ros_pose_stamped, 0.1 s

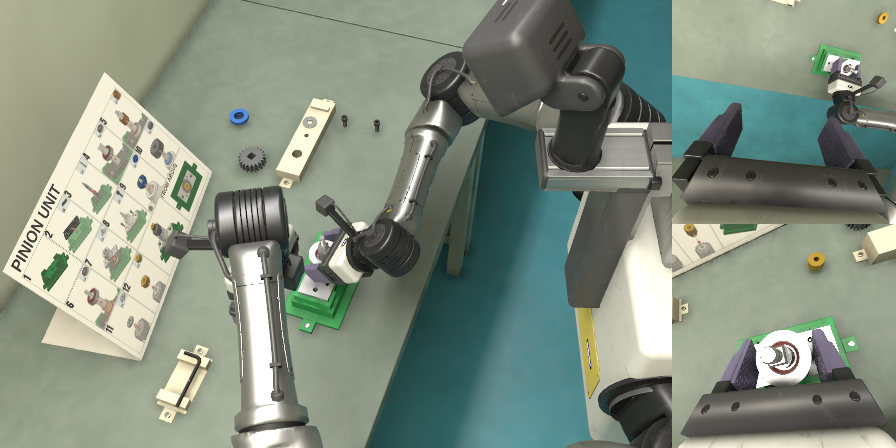R 463 -237 82, 69 -30 -66, -40 -92 0, 65. L 492 6 399, 4 -8 -100, -29 -96 6, 94. Base. Camera 320 497 1285, 9 -55 -83, -100 -6 -6
right_pose: {position: {x: 0.4630, y: -0.2368, z: 0.0824}, orientation: {x: 0.892, y: -0.187, z: 0.403, w: 0.084}}
right_gripper: {position: 0.0645}
left_pose: {position: {x: 0.4917, y: 0.0062, z: 0.3989}, orientation: {x: 0.989, y: -0.144, z: 0.026, w: 0.035}}
left_gripper: {position: 0.0940}
base: {forward: 0.0000, left: 0.0000, turn_left: 0.000}

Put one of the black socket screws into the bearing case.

right_pose: {position: {x: 0.4629, y: -0.2368, z: 0.0843}, orientation: {x: 0.893, y: -0.187, z: 0.400, w: 0.084}}
right_gripper: {position: 0.0695}
left_pose: {position: {x: 0.4916, y: 0.0062, z: 0.3988}, orientation: {x: 0.989, y: -0.144, z: 0.026, w: 0.035}}
base: {forward: 0.0001, left: 0.0002, turn_left: 0.000}
